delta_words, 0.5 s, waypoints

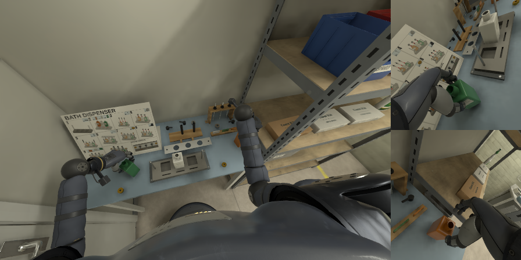R 283 587 416, 0 100 0, 91 0 41, 62, tips 15 9 125, 24 85 126, 7 85 126, -10 40 66, -21 39 59. L -348 640 232, 0 100 0, -48 0 -88, 45, tips 15 -17 125, 24 -78 125, 6 -78 125, -10 -40 60, -21 -39 54. Base. Camera 739, 0 82 57, 100 0 0

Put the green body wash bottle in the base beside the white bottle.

R right 0 open 1t500500500i500500500m500501500r500500500l500500500 L up 56 close 15t502471492i498517497m500516496r500498497l500499498
